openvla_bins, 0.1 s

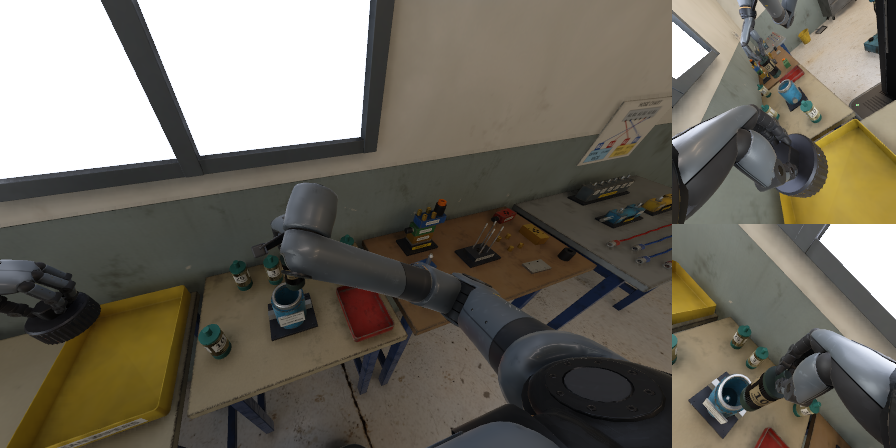R -109 68 526, -2 73 68, -53 -58 62, 5, tips 16 39 122, 25 60 124, 6 61 124, -13 57 121. L -570 165 440, 0 74 67, -92 26 -29, 30, tips 16 -24 123, 25 -68 125, 6 -72 125, -14 -63 121. Base. Camera 687, 0 -76 -64

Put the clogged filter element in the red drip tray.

147 126 129 128 128 128 0 128 128 128 128 128 128 128 128 128 128 128 128 128 128 128 128 128 128 39 128 128 128 128 128 128 128 128 128 128 128 128 128 128 128
